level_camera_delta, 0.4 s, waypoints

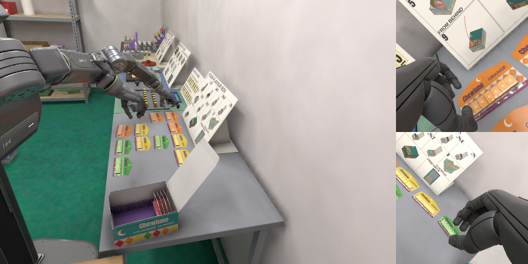R -194 381 779, 6 100 3, 92 -7 39, 13, tips 13 26 105, 20 52 105, 5 52 105, -8 34 55, -18 33 50. L -138 597 1339, 0 100 0, -98 0 -21, 18, tips 14 -18 91, 14 -61 92, 5 -37 62, -8 -34 56, -18 -32 50. Base. Camera 643, 3 49 87, 100 -6 0

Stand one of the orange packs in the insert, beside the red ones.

R500500500500500500499t500500500i500499500m500500500r500500500l500500500 L501545501500500500499t500499500i500501500m500500500r500501500l500500500 B500500500
